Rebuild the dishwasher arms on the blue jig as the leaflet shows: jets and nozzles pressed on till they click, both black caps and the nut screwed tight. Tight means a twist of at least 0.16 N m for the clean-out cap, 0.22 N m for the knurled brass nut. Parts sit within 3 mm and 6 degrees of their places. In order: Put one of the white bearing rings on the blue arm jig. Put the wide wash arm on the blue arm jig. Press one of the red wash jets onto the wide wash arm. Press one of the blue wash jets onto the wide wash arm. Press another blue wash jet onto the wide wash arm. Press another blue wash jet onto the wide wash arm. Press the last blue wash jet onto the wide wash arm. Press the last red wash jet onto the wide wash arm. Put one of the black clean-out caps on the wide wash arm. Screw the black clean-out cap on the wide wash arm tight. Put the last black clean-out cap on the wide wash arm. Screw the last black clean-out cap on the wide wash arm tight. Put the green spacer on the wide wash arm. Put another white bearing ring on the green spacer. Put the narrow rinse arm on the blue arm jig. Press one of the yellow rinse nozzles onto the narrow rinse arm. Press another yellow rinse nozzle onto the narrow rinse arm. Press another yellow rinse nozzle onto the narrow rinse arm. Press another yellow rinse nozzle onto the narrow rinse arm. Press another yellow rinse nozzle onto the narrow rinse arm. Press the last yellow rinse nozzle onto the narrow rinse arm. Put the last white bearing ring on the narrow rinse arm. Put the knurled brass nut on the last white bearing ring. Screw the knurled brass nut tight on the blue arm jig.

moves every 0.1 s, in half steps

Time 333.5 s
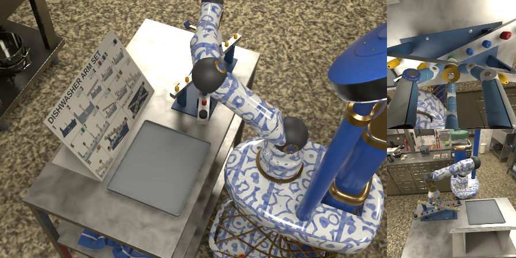C555 R524804537500600499587500549033t500476647i520512647m478513646e519734455

Rt500499500i499500500m504498500
Rt500505498i493496497m506496498
Rt500514493i482489489m517490491
Rt500522490i474485484m524486485
Rt500517493i479487488m519488489
R500498500500502500500
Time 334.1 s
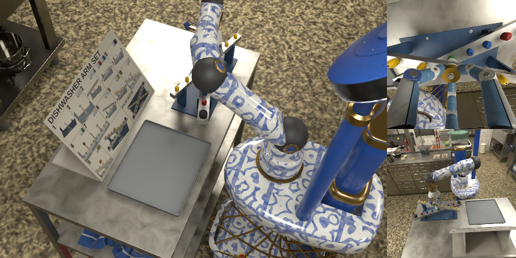C555 R524804537500600499587500549028t500478646i518511646m481512646e519734455

R500498500500512500500t500516493
R500498500500524500500
R500498500500530500500t500519491i477486486m521486487
R500498500500532500500t500521490i474485484m522484486
R500498500500532500500t500523488i471484481m525482483
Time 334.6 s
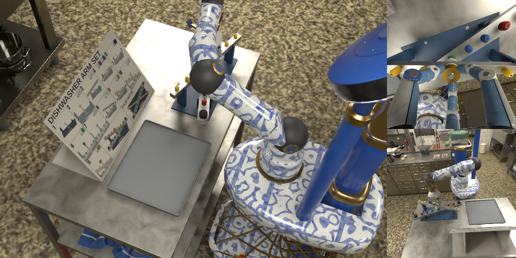C555 R524804537500600499595500531028t500478646i519510646m482513646e517736455

R500498500500532500500m524481483
R499498502500532500500i471485481
R499498502500530500500m523481483
R499498502500524500500
R499498502501516498500i470486481m522479483
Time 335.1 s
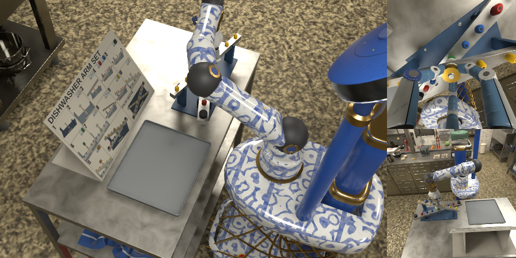C555 R524804536500600499600500506028t500478646i520509646m483514646e515738455

R501498503501512498500
R501498503500512500500
R501498503500512500500m521478483
R500500500500498500500
hold
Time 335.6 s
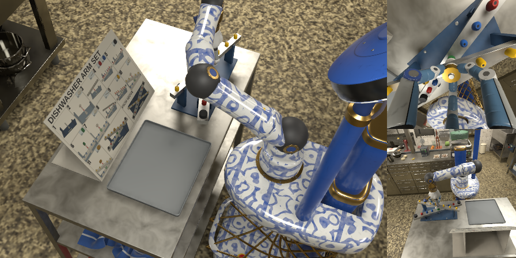C555 R524804536500600500600500499028t500478646i520509646m483514646e515739455

Ri469487481m520477483
hold
hold
R500500500500508500500
R500500500500512500500
R499500502500516500500i469488481m520476483
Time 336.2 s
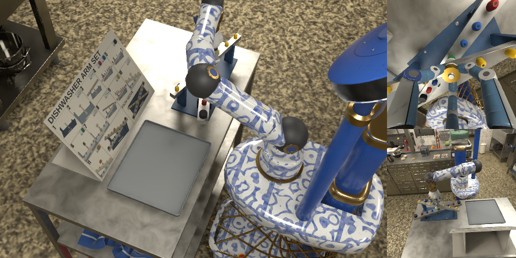C555 R524804536500600500600500498028t500478646i520509646m483513645e515739455

R500500500500498500500
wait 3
Rt501523488m520476483
Rt501519491i475489486m518481487
R500500500500500500500t500507497i490496496m507492496
R500500500500496500500t500499500i500501500m499500500
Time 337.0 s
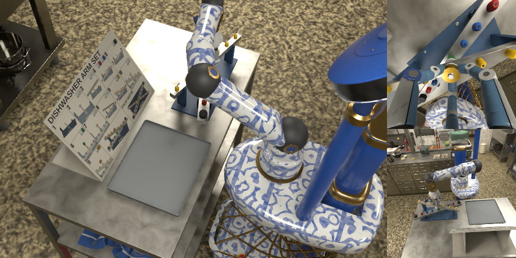C555 R524804536500600500600500501028t500477646i519510646m482513646e515739455

Rt500499500i501501500m499500500
Rt500499500i501501500m499501500
R500500500t500498500i501501500m498500500
R500498500t500495500i504503500m495502500
R500484500t500493500i507504500m493502500
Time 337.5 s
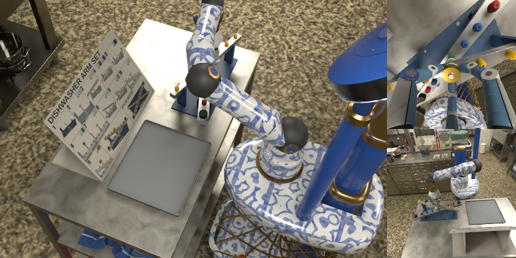C555 R524804536500600500600500502038t500472646i523513647m478515646e515738455

R500468500t500499500i502502500m497500500
R500446500t500496501i505503500m494502501
R500428500t500491501i508505500m491504501
R502420501t500486500i512507500m488507500
R502422501
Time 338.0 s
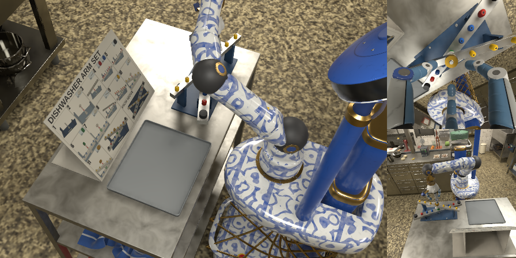C555 R524789536500600500600500502060t500461647i533518647m468519647e519733454

R502436501m494503500
R500456500
R500478500
R500492500
hold
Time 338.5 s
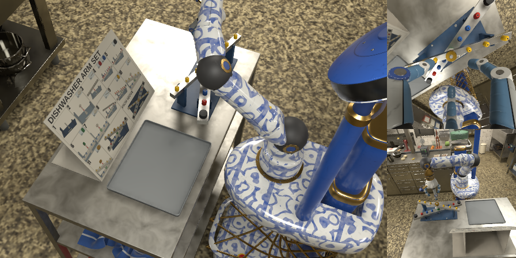C555 R524779536500600500600500502072t500456647i538521647m462522647e522730455

hold
hold
hold
hold
R500502500
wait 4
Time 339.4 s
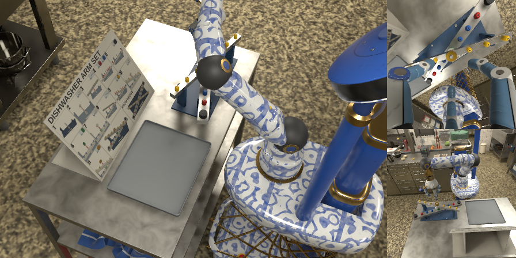C555 R524779536500600500600500502072t500456647i538521647m462522647e522730455

hold
hold
hold
hold
hold
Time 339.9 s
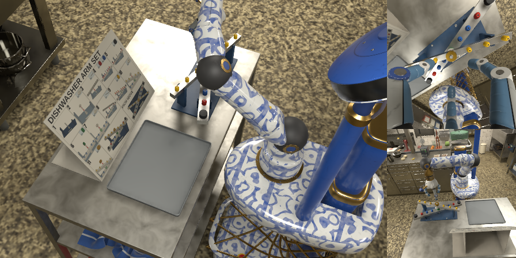C555 R524779536500600500600500502072t500456647i538521647m462522647e522730455

done
